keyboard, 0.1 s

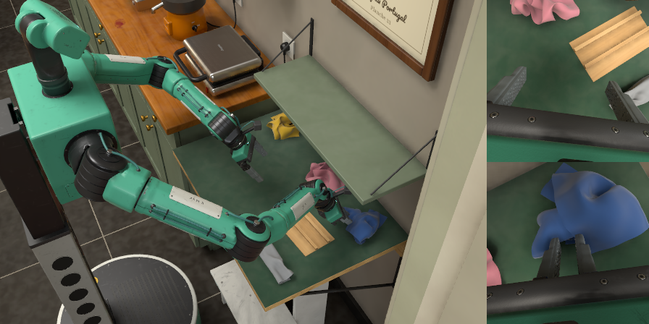R 269 1476 1132, 59 80 12, 19 0 -98, 21. L -10 1353 1269, 57 82 -9, -14 -1 -99, 110. Base. Camera 1504, -4 72 69, 100 5 0

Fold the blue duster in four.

R> d2 f3 s1
